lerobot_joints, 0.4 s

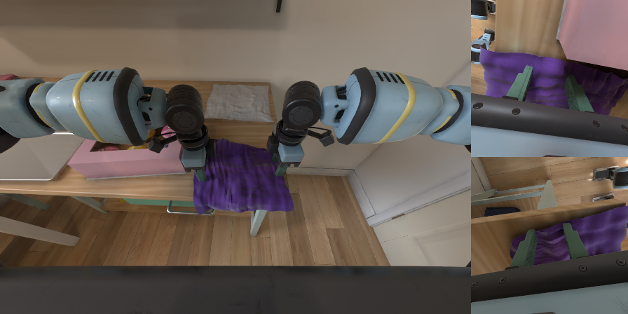R joints 124 34 -99 109 92 -82 -18, 473 -127 13, 0 1 -100, -100 -4 0, 42. L joints 126 29 -101 109 93 -81 -8, 459 95 13, 0 -1 -100, 100 4 0, 50. Torso joints 368. Base. Head 0 52. Camera 202 0 403, 62 0 -79, 0 -100 0
{"right_j1.pos": 124.3, "right_j2.pos": 34.3, "right_j3.pos": -98.6, "right_j4.pos": 109.0, "right_j5.pos": 91.6, "right_j6.pos": -82.3, "right_j7.pos": -18.1, "right_grip.pos": 38, "left_j1.pos": 126.1, "left_j2.pos": 29.3, "left_j3.pos": -100.6, "left_j4.pos": 109.5, "left_j5.pos": 92.8, "left_j6.pos": -80.7, "left_j7.pos": -8.2, "left_grip.pos": 45, "t1.pos": 368.4, "forward.pos": 0.0, "left.pos": 0.0, "turn_left.pos": 0.0, "pan.pos": 0.0, "tilt.pos": 52.0}

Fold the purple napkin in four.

{"right_j1.pos": 124.1, "right_j2.pos": 34.2, "right_j3.pos": -98.7, "right_j4.pos": 108.9, "right_j5.pos": 91.4, "right_j6.pos": -82.2, "right_j7.pos": -18.1, "right_grip.pos": 32, "left_j1.pos": 125.9, "left_j2.pos": 29.2, "left_j3.pos": -100.8, "left_j4.pos": 109.4, "left_j5.pos": 92.5, "left_j6.pos": -80.6, "left_j7.pos": -8.2, "left_grip.pos": 37, "t1.pos": 368.0, "forward.pos": 0.2, "left.pos": 0.0, "turn_left.pos": 0.0, "pan.pos": -0.1, "tilt.pos": 52.0}
